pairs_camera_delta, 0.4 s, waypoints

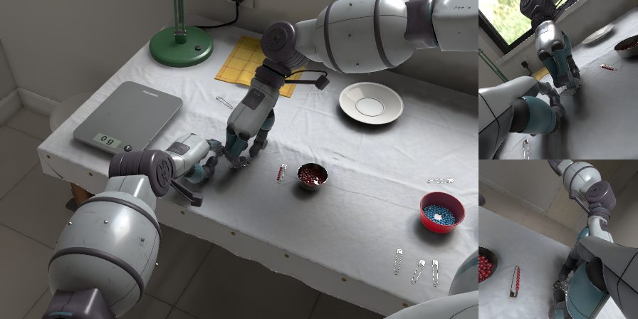R 15 -1 1189, -9 75 65, -67 44 -60, 6, tips 24 39 133, 26 77 135, 8 55 93. L -87 42 1175, 9 48 87, -35 83 -43, 0, tips 44 -95 117, 40 -135 150, 8 -50 80. Camera 877, 1 -68 -73

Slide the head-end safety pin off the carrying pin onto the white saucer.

R: position x=+0 y=+2 z=+6 rotation rx=-0.1 ry=+0.0 rz=+0.0 grip=+1 thumb thumb_x=+0 thumb_y=+0 thumb_z=+0 index index_x=+0 index_y=+0 index_z=+0 middle middle_x=+0 middle_y=-1 middle_z=+0 | L: position x=-1 y=+8 z=+8 rotation rx=-2.7 ry=-1.2 rz=+0.8 thumb thumb_x=+0 thumb_y=+0 thumb_z=+0 index index_x=-3 index_y=+11 index_z=+4 middle middle_x=+0 middle_y=+0 middle_z=+0
